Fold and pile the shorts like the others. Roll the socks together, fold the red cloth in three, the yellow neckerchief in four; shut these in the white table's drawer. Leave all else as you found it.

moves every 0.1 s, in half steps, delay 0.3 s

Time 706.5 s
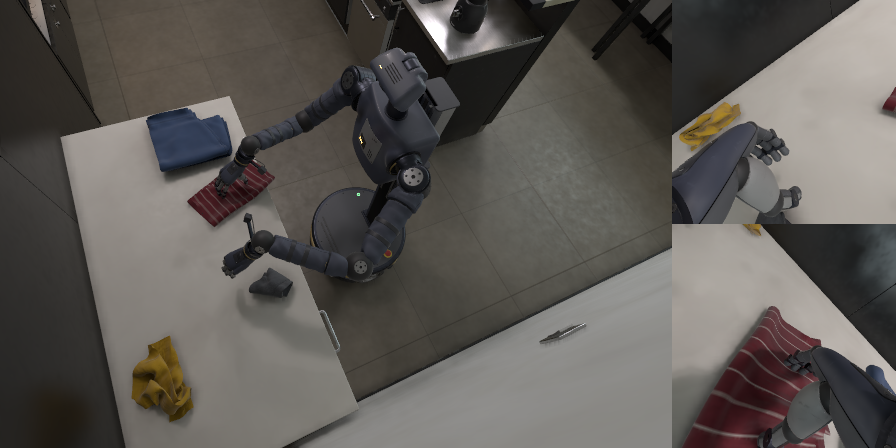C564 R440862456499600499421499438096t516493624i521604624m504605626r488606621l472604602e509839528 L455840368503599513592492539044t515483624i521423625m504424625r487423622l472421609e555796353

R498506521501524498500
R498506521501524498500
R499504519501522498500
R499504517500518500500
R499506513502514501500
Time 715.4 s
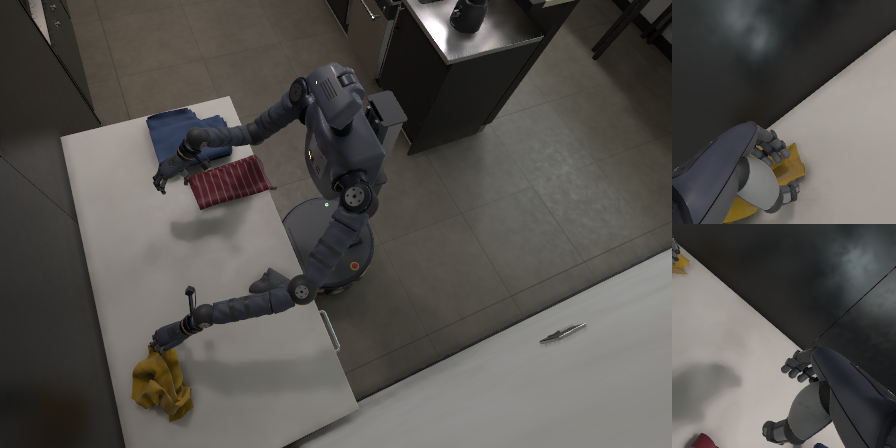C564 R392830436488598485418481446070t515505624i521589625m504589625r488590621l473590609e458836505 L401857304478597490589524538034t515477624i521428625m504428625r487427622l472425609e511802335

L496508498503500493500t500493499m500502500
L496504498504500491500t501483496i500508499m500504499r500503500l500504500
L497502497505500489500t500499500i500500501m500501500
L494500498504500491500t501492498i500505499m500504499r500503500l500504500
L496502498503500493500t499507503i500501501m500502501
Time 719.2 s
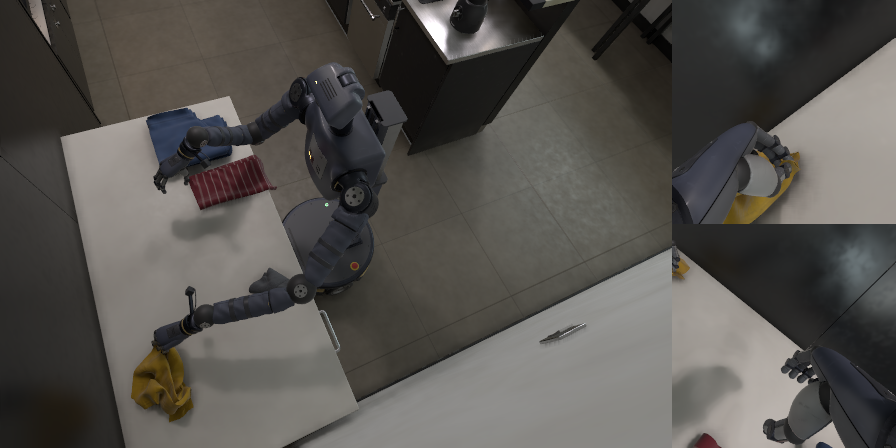C564 R392830437489598481417481447065t515508624i521588625m504589625r488588621l474586610e459836506 L399856305471595489587531538000t516450620i522441626m505443625r487448622l472446609e511803336

R505498509487500495500t499495500i501500500m500498500r500498500 L504428526504504510500
R503498508487500495500i500502500l499502499 L505430530502504510500
R501496507487500495500t500496500i500499500m500498500r500498500 L505430535503502508500e522480483
R501498507489502495500l499503499 L508432538503502508500
R501498507489502495500t500501500i500499500m500499500r500498500l499504498 L509434541503502508500
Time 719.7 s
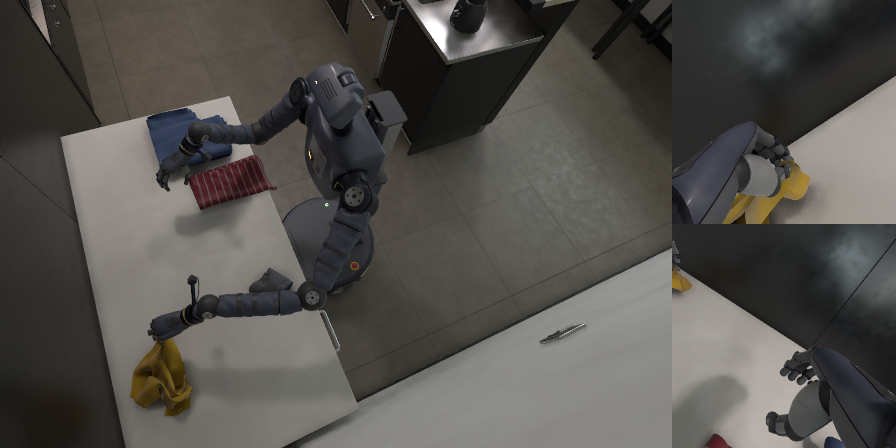C564 R394830439494595471416479450055t515513624i521583625m504584625r488585621l473583611e462839508 L400837311461592491585539536000t516450620i522441626m505443625r487448622l472446609e518800330

R501496507487500495500i500499500m500499500l499502498 L510436543504504506500
R500496506487500495500l499505498 L512434544504504506500
R500498506489500495500t500505500i500497500m500499500l500500498 L512434548504504506500
R502498505489500495500t500501500i500498500m500498500r500498500l500500499 L512436549503502508500
R501496507489500495500t501506500i500497500l500498500 L512438549501502507500
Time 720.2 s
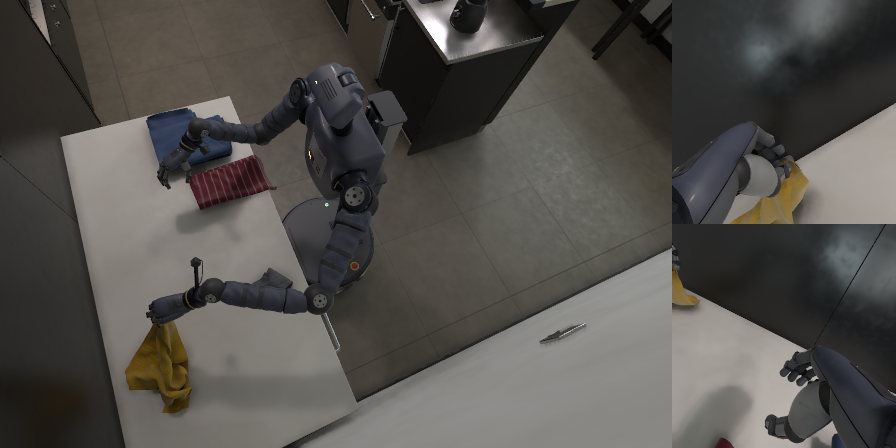C564 R394829440498591459415477453055t515512624i521582625m504582625r488582621l473584610e465840509 L402817323454589495582544535000t516450620i522441626m505443625r487448622l472446609e524796326

R501496507489500495500t500499500i500499500m500499500l500498500 L512438548504504506500
R501496507489500495500t500499500m500499500 L512438548504504506500e500482494
R502498505489500495500t500499500m500498500r500499500l500498500 L515438547503504508500e500480494
R502496505489500495500 L515438547503504508500
R502496505489500495500m500499500r500498500l500499500 L516438546503504508500
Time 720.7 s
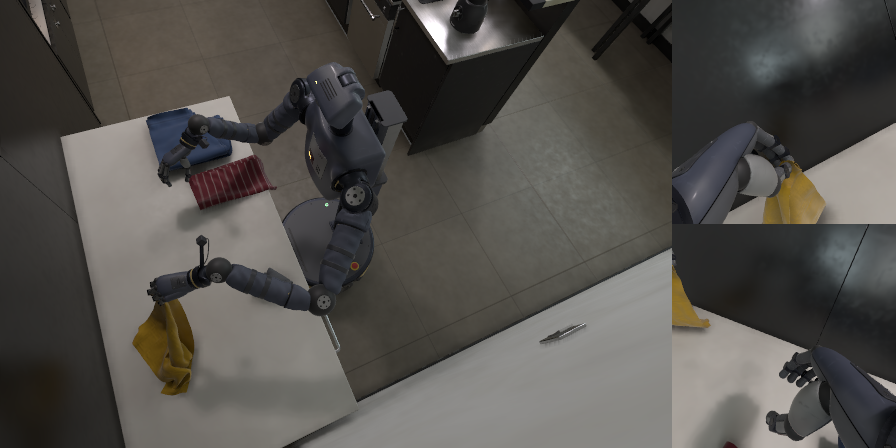C564 R395828441502587451414476455049t515516624i521579625m504581625r488580621l473582609e467841510 L405802334449586498581548535000t516450620i522441626m505443625r487448622l472446609e525794325

R501496507489500495500t500505500i500497500m500499500 L515440547503504508500
R503496508489500495500t500501500i500499500l500499500 L515440547503504508500
R504496506489500495500t500505500i500497500m500498500 L515438547503504508500
R504496506486498496500t500499500i500499500m500499500r500499500l500499500 L517440548503504508500
R504496506488498497500m500499500 L518440549503504508500
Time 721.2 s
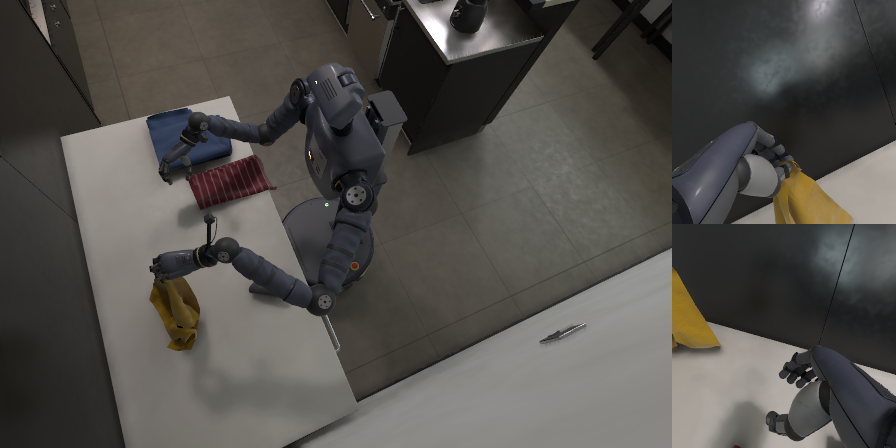C564 R395827443506581441413476458046t515517624i521577625m504579625r488578621l473581609e469843510 L409784348442582503578554533000t516450620i522441626m505443625r487448622l472446609e524789324

R503496508489500495500t500499500m500499500r500498500l500499500 L519440547502504510500
R504494506489500495500l500499500 L518442549502506510500e486480503
R504494506489498495500i500499500l500498500 L518442549502506510500e483478504
R504494506489498495500t500505500i500497500m500499500l500499500 L518442549503506508500e481480505
R503496508489498495500t500500501i500499500r499499500l500499500 L520442550503506508500e480482507
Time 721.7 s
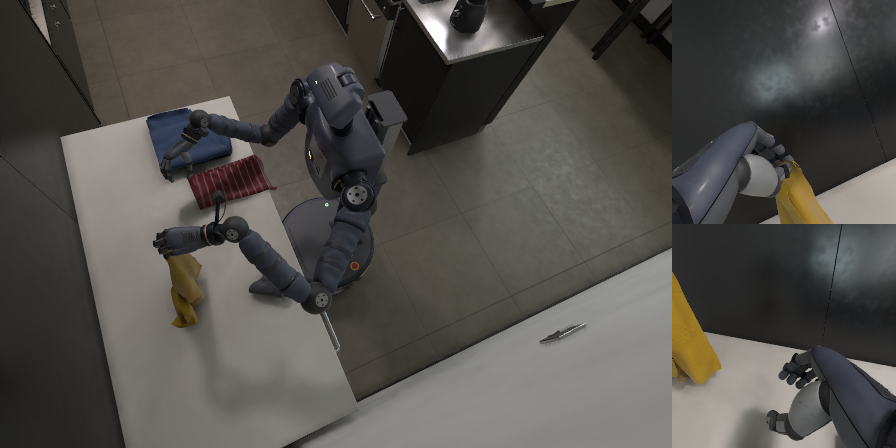C564 R397825444509574433412474460045t515517624i521576625m504577625r488577621l472579609e472844511 L413768361436577507574559532000t516450620i522441626m505443625r487448622l472446609e520786324

R503496508489498495500t500506500i500497500m500498500 L520442550502504510500e480478507
R504494506489498495500t500501500i500499500m500499500r500499500l500499500 L520446550504504510500
R504496506491500496500t500499500i501500500m500499500 L519452543502504510500
R505496504493500497500i500501500 L516460535501504507500
R504496502494498498500t500498500 L513470527502504505500
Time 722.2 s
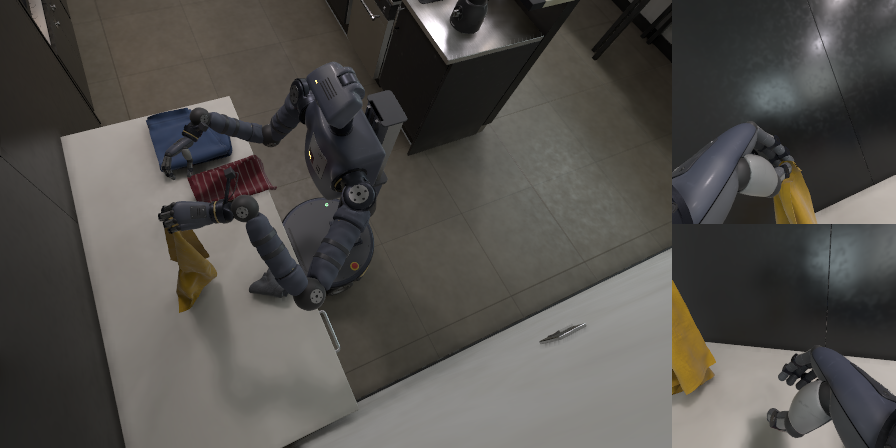C564 R398824446513566426412474461038t515522625i521573625m504575625r487576621l472578609e474845511 L418752375430571512570564530000t515450620i522441626m505443625r487448622l472446609e515780326

R501496503496498498500 L509480519
R501498503498500499500 L504488510501502503500
hold
L500500500
hold
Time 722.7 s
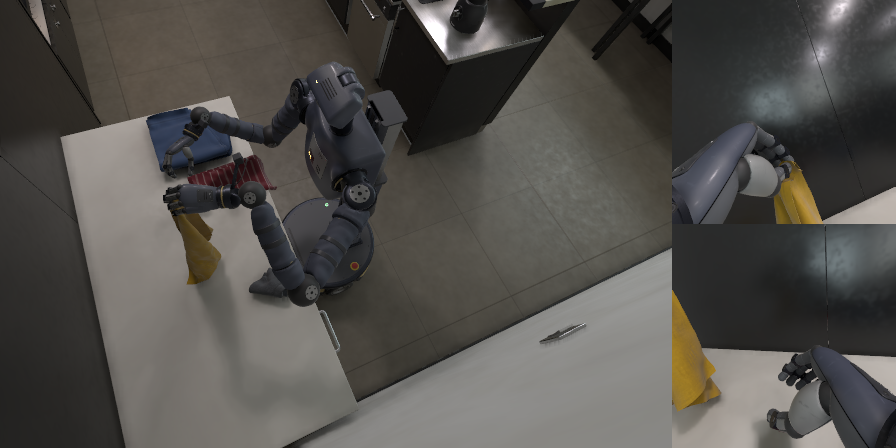C564 R398823446515562423411474462041t515519625i521574625m504575625r488575621l472577609e475845511 L421745381428568515568567530000t515450620i522441626m505443625r487448622l472446609e511778328

hold
hold
E503490
E508474
E512461
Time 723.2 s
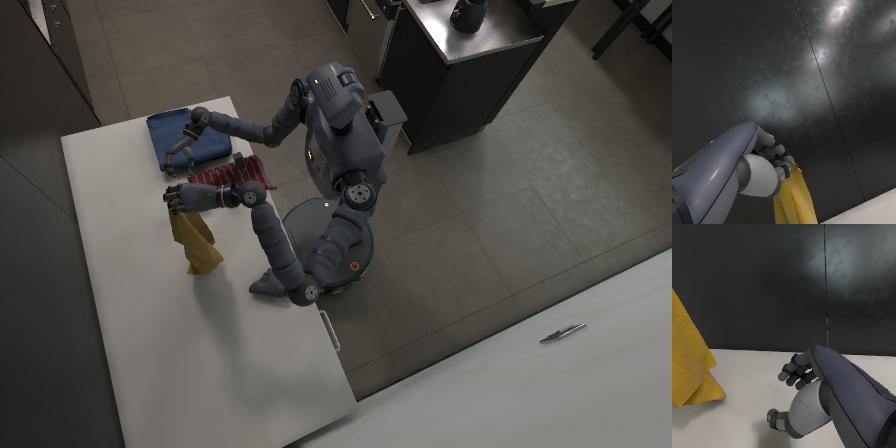C564 R399823446515562423411474462041t515519625i521574625m504575625r488575621l472577609e475845511 L421745382427567515568567529000t515450620i522441626m505443625r487448622l472446609e511777328

E512464
hold
hold
hold
hold
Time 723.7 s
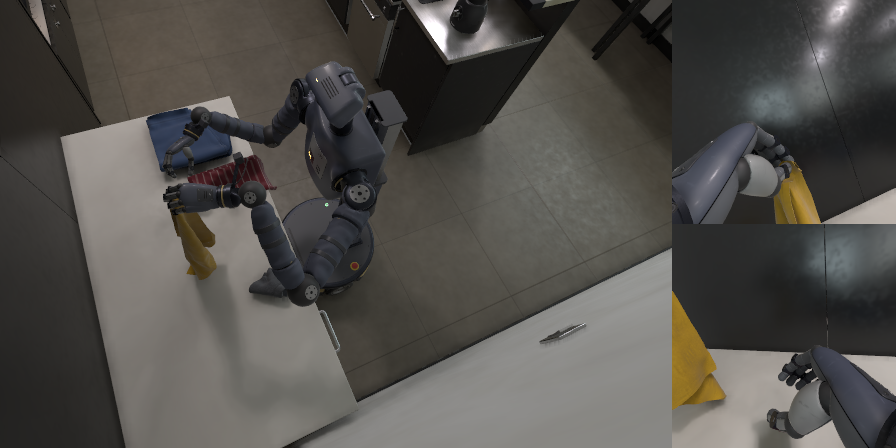C564 R399823446515562423411474462041t515519625i521574625m504575625r488575621l472577609e475845511 L421745382428567515568567529000t515450620i522441626m505443625r487448622l472446609e511777328

hold
hold
hold
hold
hold
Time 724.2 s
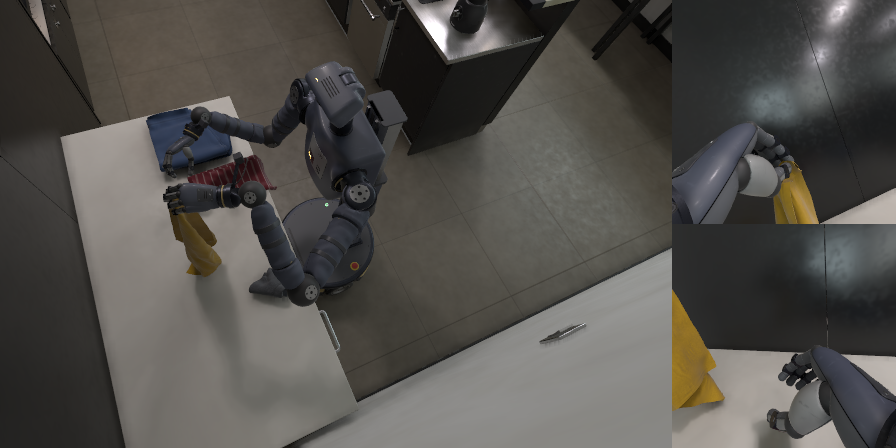C564 R399823446515562423411474462041t515519625i521574625m504575625r488575621l472577609e475845511 L421745382428567515568567529000t515450620i522441626m505443625r487448622l472446609e511777328

hold
hold
hold
hold
hold
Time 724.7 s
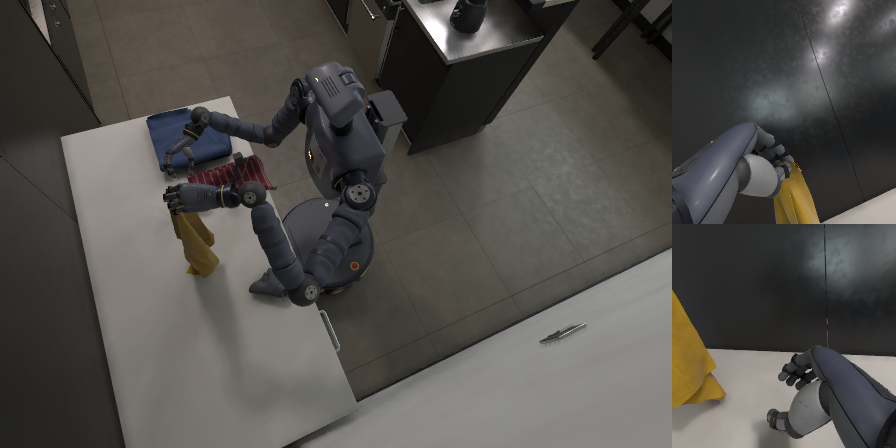C564 R399823446515562423411474462041t515519625i521574625m504575625r488575621l472577609e475845511 L421745381427567515568567529000t515450620i522441626m505443625r487448622l472446609e511777328

hold
hold
hold
hold
hold
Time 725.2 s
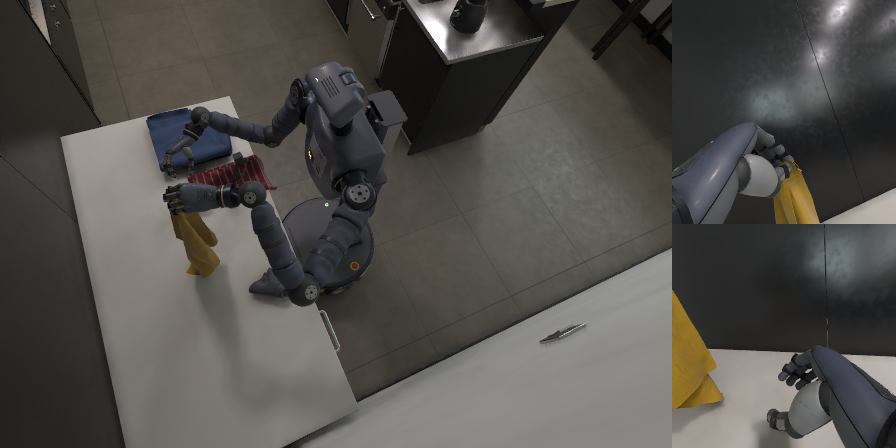C564 R399823446515562423411474462041t515519625i521574625m504575625r488575621l472577609e475845511 L421745381427567515568567529000t515450620i522441626m505443625r487448622l472446609e511777328

hold
hold
hold
hold
hold
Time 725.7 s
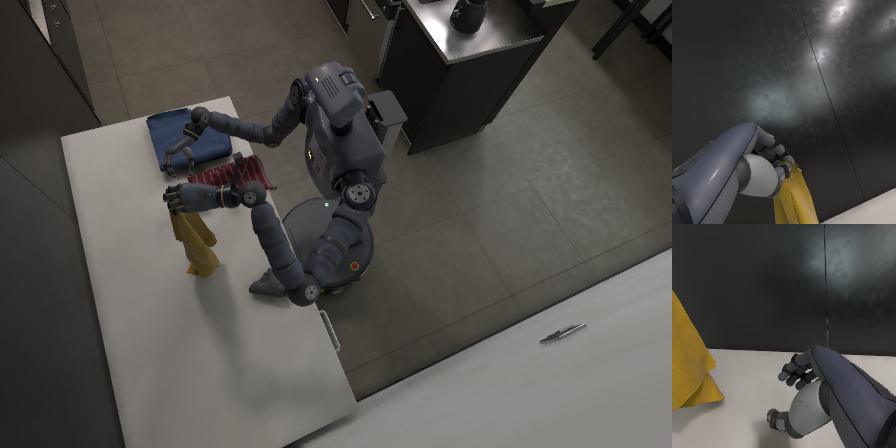C564 R399823446515562423411474462041t515519625i521574625m504575625r488575621l472577609e475845511 L421745382427567515568567529000t515450620i522441626m505443625r487448622l472446609e511777328

hold
hold
hold
hold
hold
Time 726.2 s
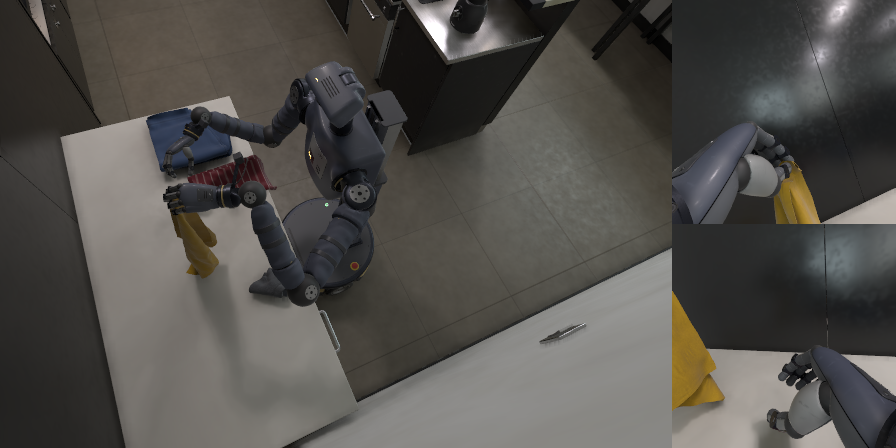C564 R399823446515562423411474462041t515519625i521574625m504575625r488575621l472577609e475845511 L421745382427567515568567529000t515450620i522441626m505443625r487448622l472446609e511777328

hold
hold
hold
hold
R501500498498500499500 L500498500500502500500
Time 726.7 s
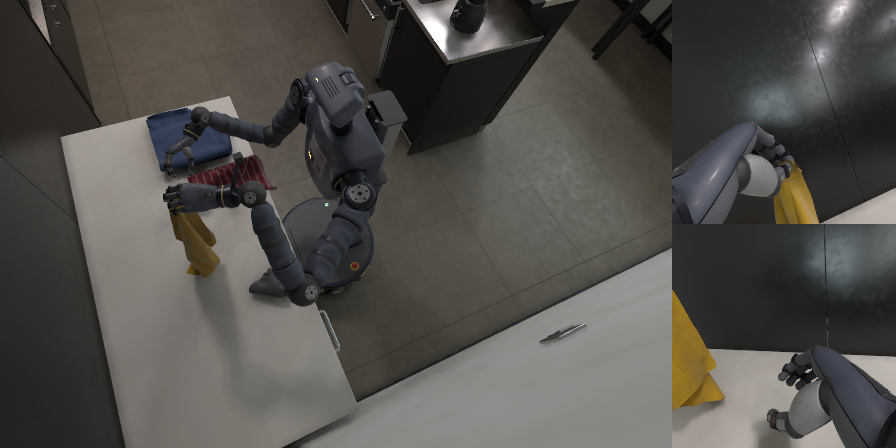C564 R399823446515562423411474462041t515519625i521574625m504575625r488575621l472577609e475845511 L421745382427567515568567529000t515450620i522441626m505443625r487448622l472446609e511777328

R502498496 L500498500500506500500
R503498495496498498500 L501496498499512497500
R504496491495498497500 L501496498499516497500
R503496488493498497500 L503494499500520500500
R506496487493498497500 L503494499501524498500
R506496487493498497500 L502492496499526497500
R506498487493498497500e501502503 L501492498499526497500
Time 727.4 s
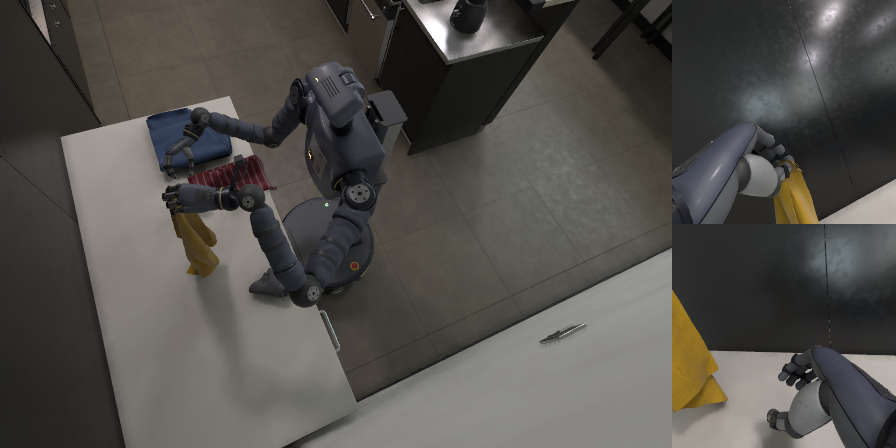C564 R399822445516559421411474462041t515519625i521574625m504575625r488575621l472577609e475846509 L421744382430568522572566522000t515450620i522441626m505443625r487448622l472446609e514778326

R504498487493498497500e499500511 L501492498500524500500
R504498487493498497500e499500511 L501494498500524500500
R507498486495498496500 L501494498501526498500
R507498486495498496500 L501494498501526498500
R507496486493498497500e502502496 L498494499500524500500
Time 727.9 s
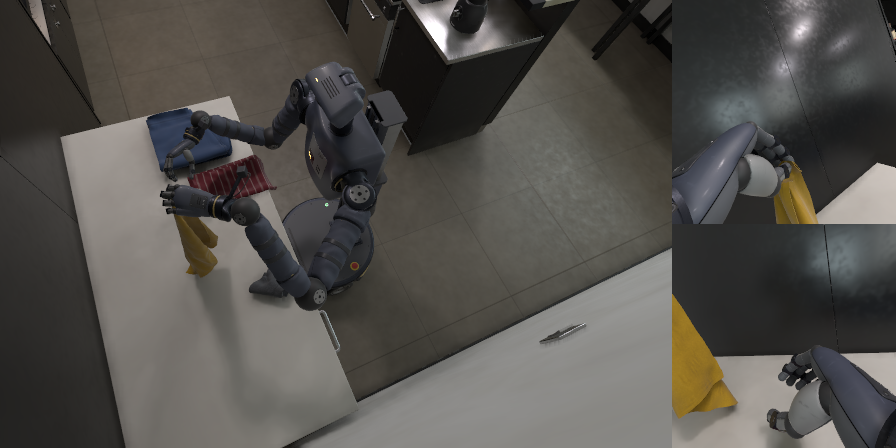C564 R400821441519554418411474462041t515519625i521574625m504575625r488575621l472577609e476846509 L422743382437569535576565507000t515450620i522441626m505443625r487448622l472446609e517778325

R507498486493498497500e503500504 L498494499500524500500
R505498485495498497500e500498509 L500494500500524500500
R505498485495500496500e498498508 L501494498500524500500
R506498483494500495500 L501496498498524499500
R506498483495498497500 L500496500499524497500
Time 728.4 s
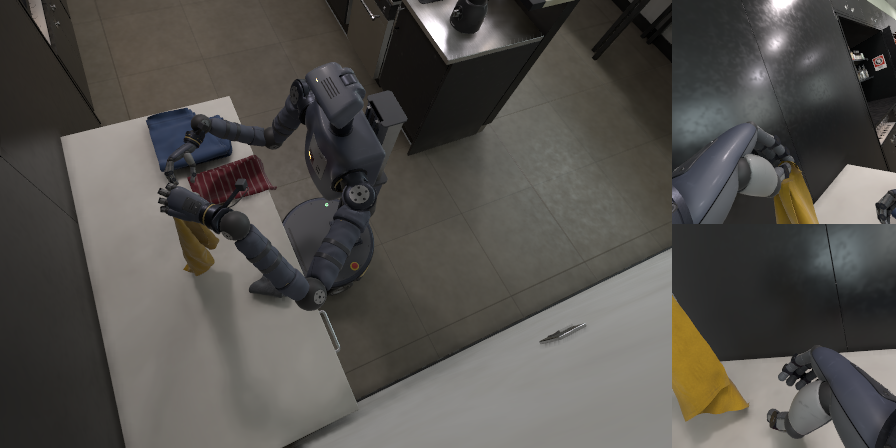C564 R402820437523549416411476462041t515519625i521574625m504575625r488575621l472577609e476846510 L422741382447570549576564489000t515450620i522441626m505443625r487448622l472446609e516778325

R506498483495498497500 L500496500499524497500
R506498483495498496500 L500496500496524498500
R507498481495498496500e500500496 L500494500496524498500
R507498481495498497500e499500502 L499494502497526496500
R504500482495500496500e499498506 L497496501497526496500
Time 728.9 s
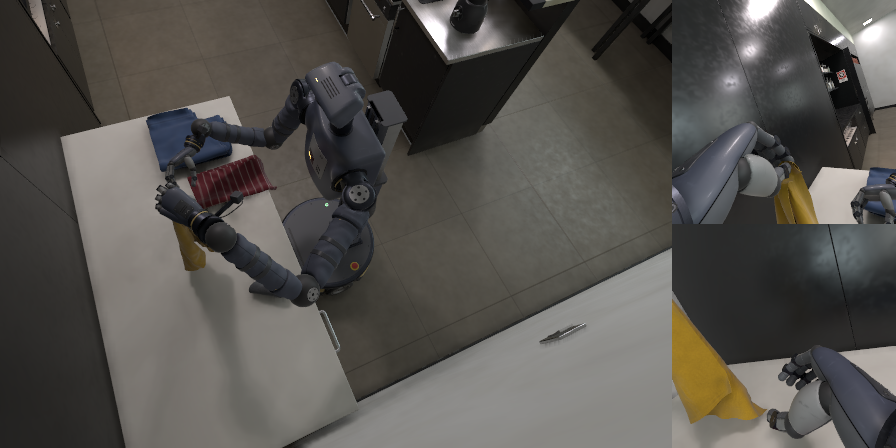C564 R404820433525544414411477462041t515519625i521574625m504575625r488575621l472577609e476846509 L423740382461571559572563472000t515450620i522442626m505443625r487448622l472446609e511779328

R504500482495500496500e497498505 L498496499496524498500
R503500484495498496500 L500496500496520498500
R504500487 L500496500496518498500
R505498489498500499500 L500498500496514498500
R503498493498500499500 L500498500498510499500l500501500
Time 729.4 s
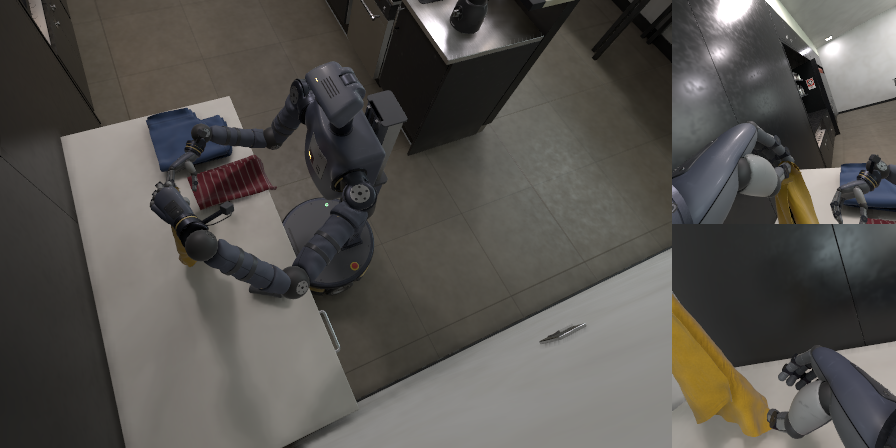C564 R405819427528539412410478462041t515519625i521574625m504575625r488575621l472577609e476846509 L423739382478574564564561453000t514450620i522442625m505442625r487448622l472446609e502775334

hold
hold
hold
hold
hold
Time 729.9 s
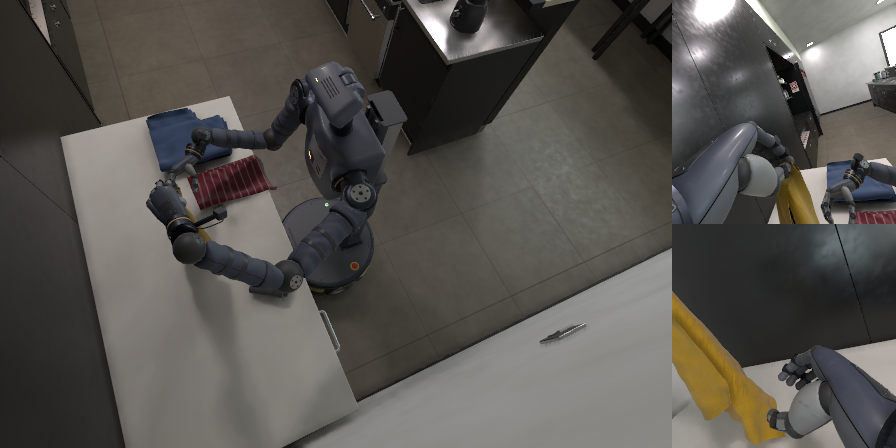C564 R406819425529537412410479461041t515519625i521574625m504575625r488575621l472577609e476846508 L423739382484575564560559446000t514450620i522442625m505442625r487448622l472447609e499773336

hold
hold
hold
hold
hold
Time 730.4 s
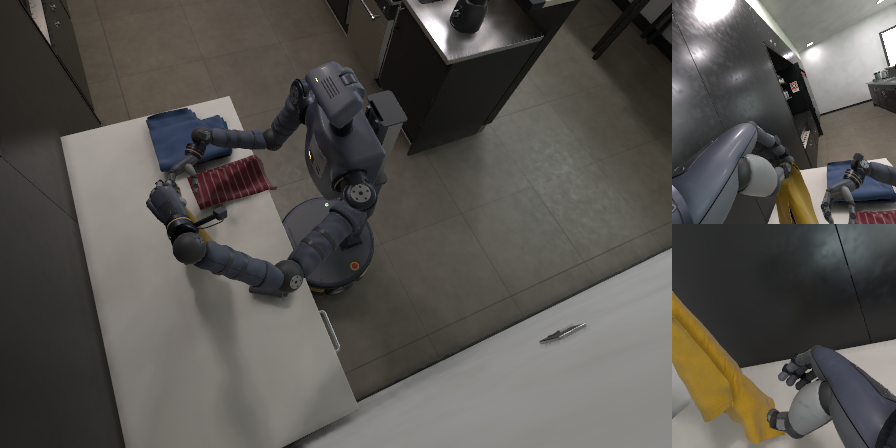C564 R406819425529537412410479461041t515519625i521574625m504575625r488575621l472577609e476846508 L423739382484575564560559446000t514450620i522442625m505442625r487448622l472447609e499773336

hold
hold
hold
hold
hold
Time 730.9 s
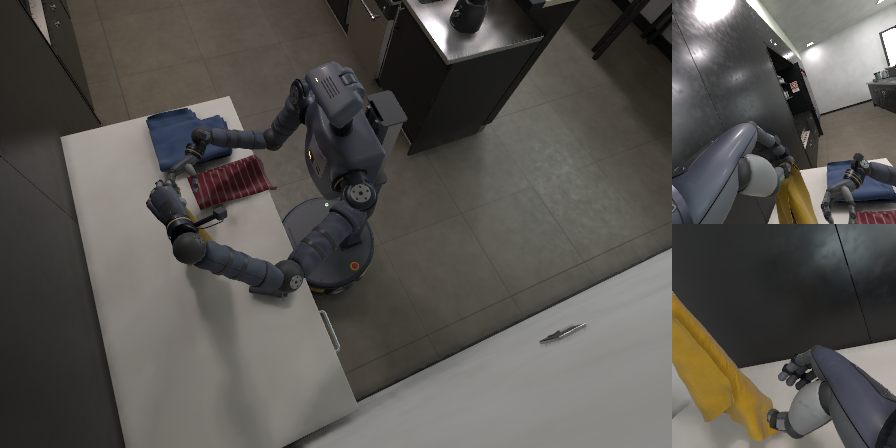C564 R406819425529537412410479461041t515519625i521574625m504575625r488575621l472577609e476846508 L423739382484575564560559446000t514450620i522442625m505442625r487448622l472447609e499773336

hold
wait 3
R501500498t500501500m500499500r500499500l500499500
R503500493498502499500e503502504
R509500486497504496500m499500500r500498500l500498500e505502507
R515502478495508496500t500506499i500497500m500499500e510504511
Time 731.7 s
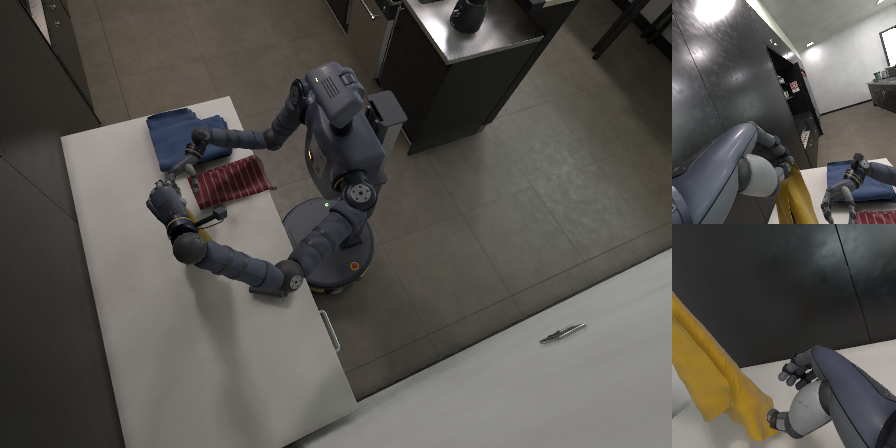C564 R406819425529537412410479461040t515519625i521574625m504574625r488575621l472577609e476846508 L423739382484575564560559446000t514450620i522442625m505442625r487448622l472447609e499773336

R519504469496510494500t500503500m500497500r500497500l500497500e513504511
R524506460495512493500t501510498i500495499e516506503
R526504455494514490500t500501500i500497500m500497500r500497500l500497500e520508494
R530506452494514490500t500506499i500496499e525510485
R530504452493514492500t501513497i500492499m500496499r500497500l500497500e528510478
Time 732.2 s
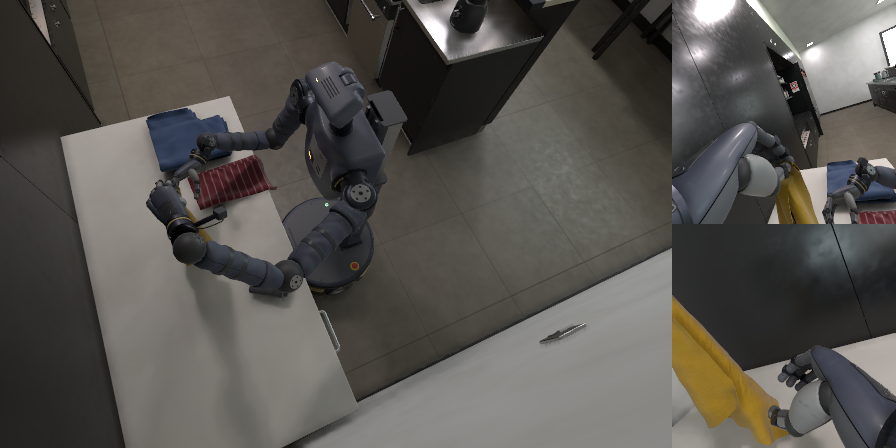C564 R409819419525533409407482468034t515523624i521571625m504572625r488572621l472574609e478847510 L423739382484575564560559446000t514450620i522442625m505442625r487448622l472447609e499773336

R526502459493514492500t500501500i500499500m500499500e524510478
R521502466495512493500t500507498i500496499m500496499e519508483
R515502474495508496500t499492502i500503501m500499500e513504486
R511502481497504496500e510502489
R508502488e502500496
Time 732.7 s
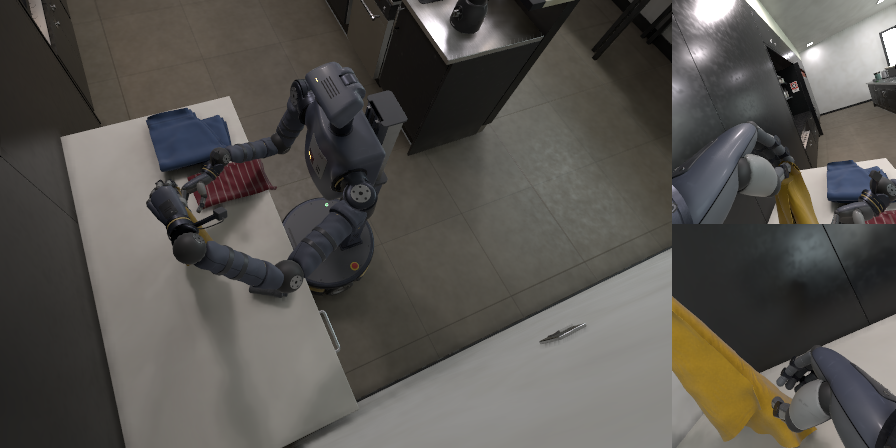C564 R416820407515526405403488481019t516533623i521565625m504568625r488569621l472571609e484850506 L423739382484575564560559446000t514450620i522442625m505442625r487448622l472447609e499773336

R504500491m500500501e494498504
R503500490e489498504
R504500487m500501500r500499500l500499500e490498502
R506498483m500499500e490498497
R505498480m500499500e492498494
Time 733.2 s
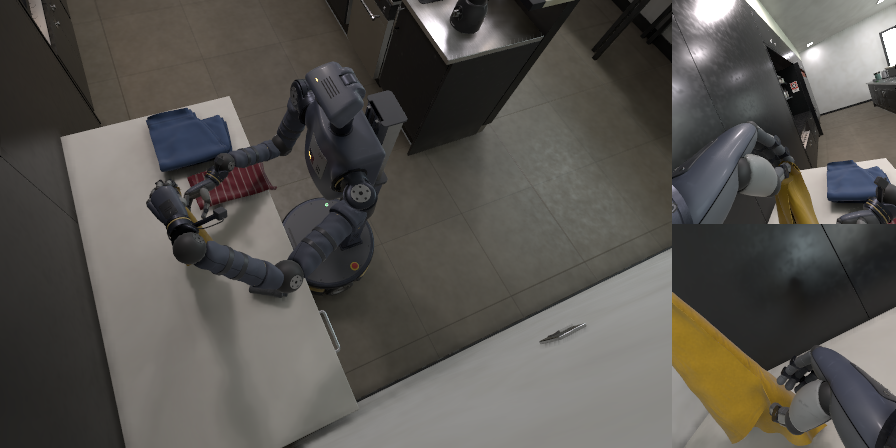C564 R418821403513524404402489484026t515527624i521567625m504567625r488568621l472570609e485850504 L423739382484575564560559446000t514450620i522442625m505442625r487448622l472447609e499773336

R508500479m500499500e494498490
R509500478e495498491
R509500478e494498490
R506500478e494498490
R508500479e494498490
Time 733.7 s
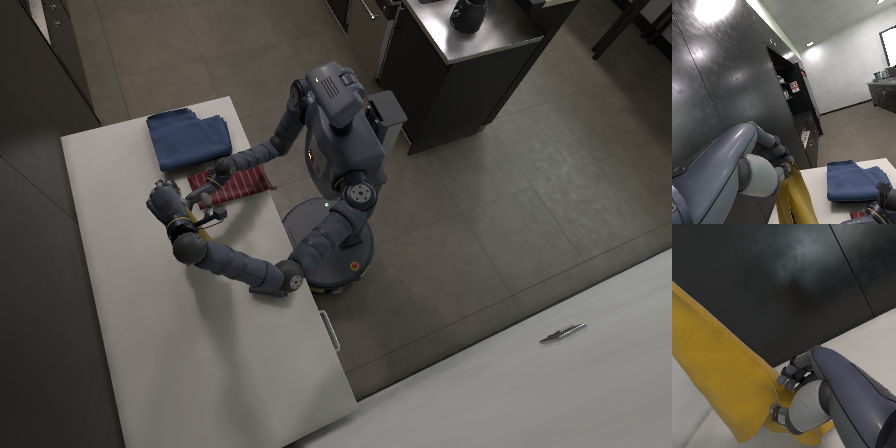C564 R420821398513524404402489484025t515526624i521567625m504566625r488567621l472570609e483849503 L423739382484575564560559446000t514450620i522442625m505442625r487448622l472447609e499773336

R508500479e495496491
R507500481t501504499i500497499m500499499r500494500l501494500e495496493
R505500485t500499500i501500500m500501500r500499500l501499500e491498496
R505500489t500504500i500498500m500499500r500495500l500495500e491498500
R503500493t501509498i500496499m500498500e492496503
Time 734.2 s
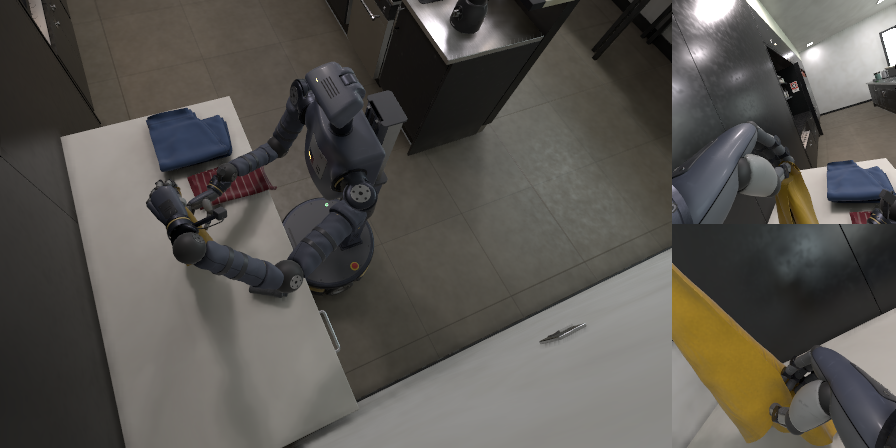C564 R422821392513524404402489484025t515527624i521567625m504566625r488567621l472569609e482849500 L423739382484575564560559446000t514450620i522442625m505442625r487448622l472447609e499773336

Rt501515496i499492498m500496499l500497500e495498502
Rt500496501i500502501m500501501r500505500l500505500
hold
R500498500
Rm500501500
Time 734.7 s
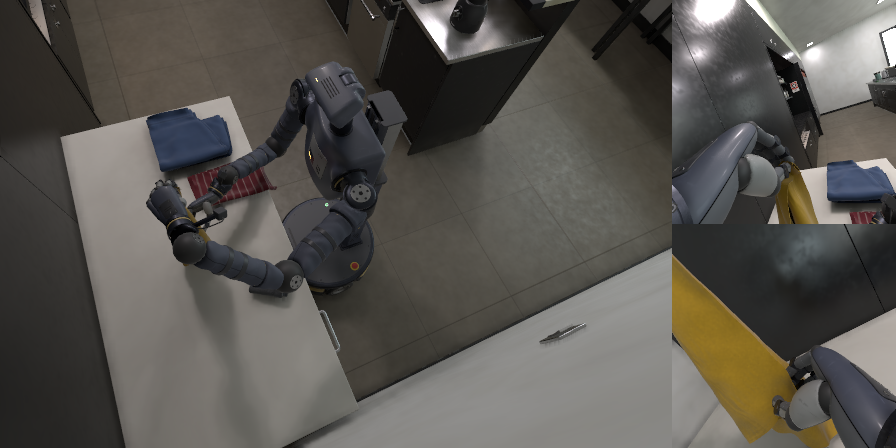C564 R422821390513524404402489484010t516537622i521561624m504564625r488563621l472565609e480848500 L423739382484575564560559446000t514450620i522442625m505442625r487448622l472447609e499773336

hold
hold
hold
hold
hold
hold
